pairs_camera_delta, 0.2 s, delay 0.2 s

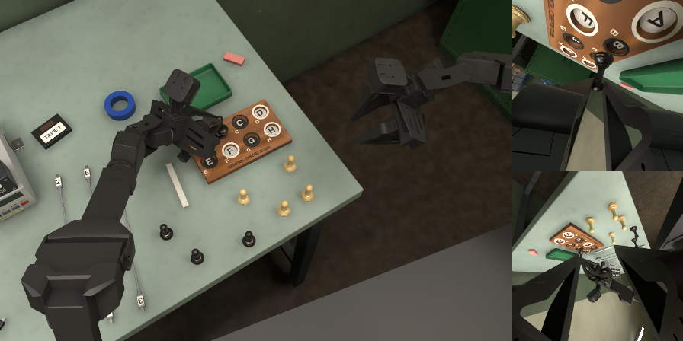R 175 -73 900, -67 39 63, 12 90 -42, 43. L -76 -97 1006, 59 -26 76, -75 -51 41, 12. Camera 939, 0 -43 -90

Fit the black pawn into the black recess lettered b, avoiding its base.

R: position x=+0 y=+0 z=+0 | L: position x=-6 y=+2 z=+13 rotation rx=-0.8 ry=+0.7 rz=-0.4 grip=-2
